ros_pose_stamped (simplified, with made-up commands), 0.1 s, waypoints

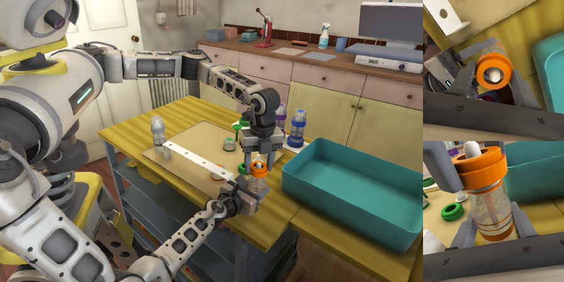R 509 103 55, 71 67 -19, 69 -73 0, 50. L 504 99 130, 0 0 -100, 100 8 0, 54. Base. Camera 337 -503 603, 4 85 -53, 100 -6 -2
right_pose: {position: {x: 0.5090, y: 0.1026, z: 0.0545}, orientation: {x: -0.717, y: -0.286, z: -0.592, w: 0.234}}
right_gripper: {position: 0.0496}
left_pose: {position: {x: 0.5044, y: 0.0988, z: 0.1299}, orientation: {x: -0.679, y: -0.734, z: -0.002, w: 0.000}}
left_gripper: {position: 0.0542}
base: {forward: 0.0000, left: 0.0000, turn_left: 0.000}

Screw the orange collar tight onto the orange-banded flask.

right_pose: {position: {x: 0.5092, y: 0.1024, z: 0.0546}, orientation: {x: -0.714, y: -0.285, z: -0.594, w: 0.237}}
right_gripper: {position: 0.0403}
left_pose: {position: {x: 0.5065, y: 0.1007, z: 0.1239}, orientation: {x: -0.680, y: -0.734, z: 0.004, w: -0.001}}
left_gripper: {position: 0.0451}
base: {forward: 0.0001, left: 0.0000, turn_left: 0.000}
